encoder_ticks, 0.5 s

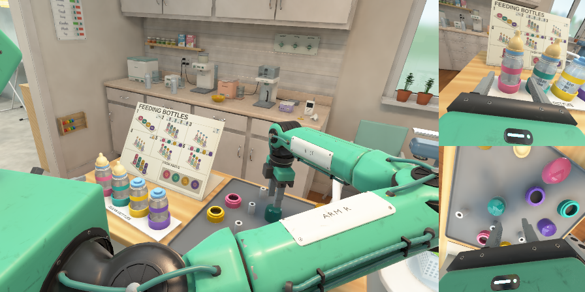R joints 118 65 -120 101 -80 83 -76, 564 -427 121, 0 0 -100, -95 -31 0, 45. L joints 38 63 -70 131 147 41 92, 556 187 72, 91 -41 -10, -41 -91 -1, 76. Torso joints 617. Base. Camera -109 -344 585, 90 13 -42, 17 -98 6
3388,2787,683,3194,1141,2997,1185,45,2481,2768,1256,3542,3724,2519,3095,76,617,0,0,2048

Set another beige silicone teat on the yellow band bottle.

3376,2868,659,3067,1111,3001,1121,45,2481,2767,1256,3541,3723,2519,3095,76,617,0,0,2048
